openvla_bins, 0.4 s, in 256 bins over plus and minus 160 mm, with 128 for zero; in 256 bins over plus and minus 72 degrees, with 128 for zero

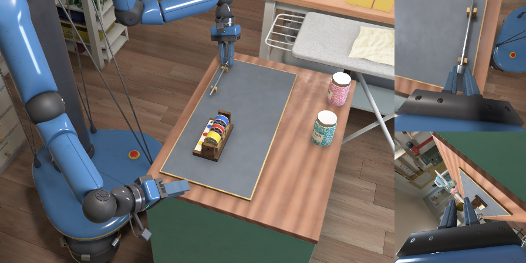R -40 142 1168, 80 -11 59, -50 43 75, 20. L 106 -250 1643, 8 93 37, -91 -9 41, 18. Base. Camera 1069, 0 -68 -73

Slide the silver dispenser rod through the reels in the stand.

135 120 148 128 128 128 1 146 137 92 128 128 129 0 128 128 128
